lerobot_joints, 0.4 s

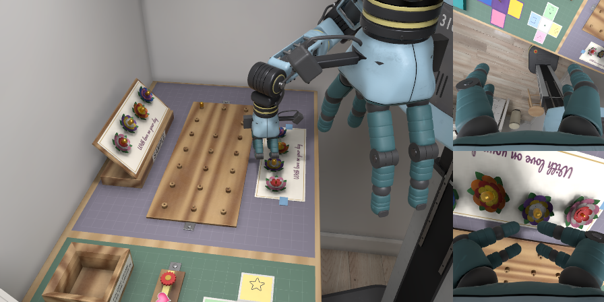R joints -24 52 -12 127 -141 84 134, 281 -290 28, 0 0 -100, 15 99 0, 20, tips 19 -18 109, 19 19 109, -19 18 109, -19 -18 109. L joints 140 63 -105 124 -54 103 -28, 330 220 440, 0 0 -100, 0 -100 0, 112, tips 19 66 131, 19 -66 131, -19 -66 131, -19 66 131. Torso joints 787. Base. Camera 534 523 715, -15 -77 -62, -98 20 -2
{"right_j1.pos": -24.3, "right_j2.pos": 52.2, "right_j3.pos": -11.5, "right_j4.pos": 127.2, "right_j5.pos": -141.2, "right_j6.pos": 84.3, "right_j7.pos": 134.2, "right_grip.pos": 18, "right_thumb_x.pos": 18.6, "right_thumb_y.pos": -18.2, "right_thumb_z.pos": 109.2, "right_index_x.pos": 18.6, "right_index_y.pos": 18.5, "right_index_z.pos": 109.4, "right_middle_x.pos": -18.6, "right_middle_y.pos": 18.5, "right_middle_z.pos": 109.2, "right_ring_x.pos": -18.6, "right_ring_y.pos": -18.3, "right_ring_z.pos": 109.2, "left_j1.pos": 140.0, "left_j2.pos": 63.1, "left_j3.pos": -104.6, "left_j4.pos": 124.1, "left_j5.pos": -54.4, "left_j6.pos": 102.7, "left_j7.pos": -27.9, "left_grip.pos": 100, "left_thumb_x.pos": 18.6, "left_thumb_y.pos": 66.1, "left_thumb_z.pos": 131.0, "left_index_x.pos": 18.6, "left_index_y.pos": -66.1, "left_index_z.pos": 131.0, "left_middle_x.pos": -18.6, "left_middle_y.pos": -66.1, "left_middle_z.pos": 131.0, "left_ring_x.pos": -18.6, "left_ring_y.pos": 66.1, "left_ring_z.pos": 131.0, "t1.pos": 786.9, "forward.pos": 0.0, "left.pos": 0.0, "turn_left.pos": 0.0}

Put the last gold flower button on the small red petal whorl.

{"right_j1.pos": -24.0, "right_j2.pos": 58.4, "right_j3.pos": -0.6, "right_j4.pos": 114.1, "right_j5.pos": -128.2, "right_j6.pos": 79.3, "right_j7.pos": 119.9, "right_grip.pos": 18, "right_thumb_x.pos": 18.6, "right_thumb_y.pos": -18.1, "right_thumb_z.pos": 109.2, "right_index_x.pos": 18.6, "right_index_y.pos": 17.8, "right_index_z.pos": 108.9, "right_middle_x.pos": -18.6, "right_middle_y.pos": 18.9, "right_middle_z.pos": 109.3, "right_ring_x.pos": -18.6, "right_ring_y.pos": -18.7, "right_ring_z.pos": 109.4, "left_j1.pos": 140.0, "left_j2.pos": 63.1, "left_j3.pos": -104.6, "left_j4.pos": 124.1, "left_j5.pos": -54.4, "left_j6.pos": 102.7, "left_j7.pos": -27.9, "left_grip.pos": 100, "left_thumb_x.pos": 18.6, "left_thumb_y.pos": 66.1, "left_thumb_z.pos": 131.0, "left_index_x.pos": 18.6, "left_index_y.pos": -66.1, "left_index_z.pos": 131.0, "left_middle_x.pos": -18.6, "left_middle_y.pos": -66.1, "left_middle_z.pos": 131.0, "left_ring_x.pos": -18.6, "left_ring_y.pos": 66.1, "left_ring_z.pos": 131.0, "t1.pos": 786.9, "forward.pos": -0.2, "left.pos": 0.1, "turn_left.pos": 0.0}
